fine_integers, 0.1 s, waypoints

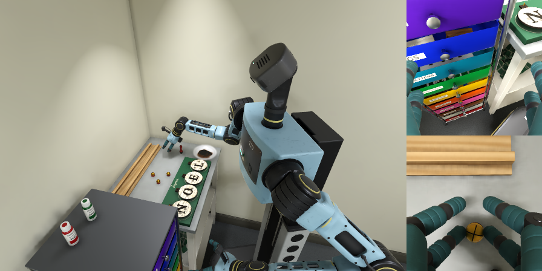R 420 -583 54, 46 -19 -87, -38 -93 0, 17, tips 19 -16 131, 19 17 131, -19 18 131, -19 -17 132. L 296 179 112, 63 -58 -52, -68 -74 -1, 112, tips 19 66 131, 19 -66 131, -19 -66 131, -19 66 131. Base. Camera 362 591 939, -12 -81 -57, -99 14 0
42013,-58331,5444,28875,-5674,7666,1655,1858,-1613,13080,1857,1661,13125,-1857,1760,13127,-1857,-1711,13174,29565,17895,11242,22995,-9050,12969,11170,1857,6610,13104,1857,-6613,13102,-1857,-6613,13102,-1857,6614,13101,0,0,0

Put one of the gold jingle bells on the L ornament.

38626,-53800,6444,28876,-5674,7667,1674,1858,-1542,13088,1857,1667,13071,-1857,1249,13001,-1857,-1278,12972,29548,17928,11228,22988,-9046,12976,11170,1857,6612,13103,1857,-6616,13100,-1857,-6616,13100,-1857,6616,13100,-9,-10,0
